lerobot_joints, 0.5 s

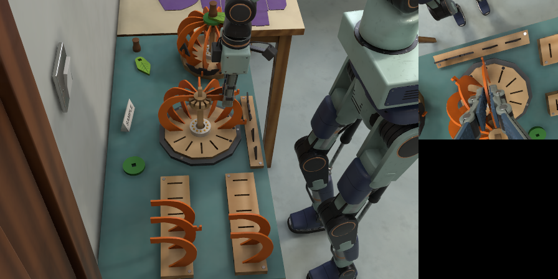R joints -19 28 -19 129 19 22 -7, 415 7 936, 6 -3 -100, 13 99 -2, 9. Torso joints 441. Base. Camera 641 892 1848, -13 -63 -76, -98 19 1
{"j1.pos": -18.9, "j2.pos": 28.3, "j3.pos": -18.7, "j4.pos": 128.8, "j5.pos": 19.0, "j6.pos": 21.9, "j7.pos": -7.5, "grip.pos": 6, "t1.pos": 441.0, "forward.pos": 0.0, "left.pos": 0.0, "turn_left.pos": 0.0}

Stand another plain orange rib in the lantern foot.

{"j1.pos": -21.8, "j2.pos": 24.9, "j3.pos": -21.5, "j4.pos": 128.4, "j5.pos": 16.5, "j6.pos": 25.9, "j7.pos": -4.8, "grip.pos": 12, "t1.pos": 441.0, "forward.pos": 0.1, "left.pos": 0.0, "turn_left.pos": 0.0}
